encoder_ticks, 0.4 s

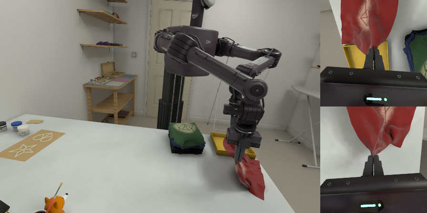R joints 86 21 -113 65 -63 9 1, 576 -143 154, 0 7 -100, 70 71 5, 2. L joints 83 19 -103 101 -74 -18 122, 424 21 183, 13 -2 -99, -75 -65 -9, 2. Torso joints 827. Base. Camera 871 -714 548, -80 50 -34, 51 86 7
3030,2290,761,2786,1328,2155,2058,2,2988,2263,877,3201,1206,1849,3439,2,827,0,0,2048

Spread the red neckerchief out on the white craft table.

3076,2400,817,2943,1309,2103,2179,5,3125,2257,810,3262,1221,1924,3423,4,828,0,0,2048
